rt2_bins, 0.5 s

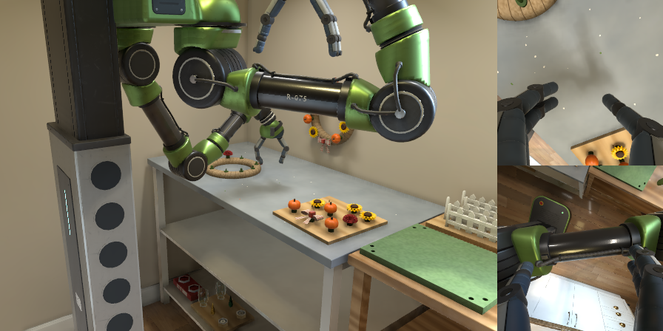R 173 -375 1350, -1 1 -100, 48 -88 -1, 126, tips 0 -75 146, 12 74 147, -12 74 147. L 607 238 915, 0 1 -100, 83 -56 0, 60, tips 0 40 146, 12 -38 147, -12 -38 147. Base. Camera -362 -985 1371, 55 78 -30, 82 -58 1

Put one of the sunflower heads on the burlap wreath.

0 128 128 128 128 128 128 0 128 128 128 128 128 128 128 128 128 125 28 128 128 128 101 132 128 128 128 128 128 128 128 128 128 128 128 128
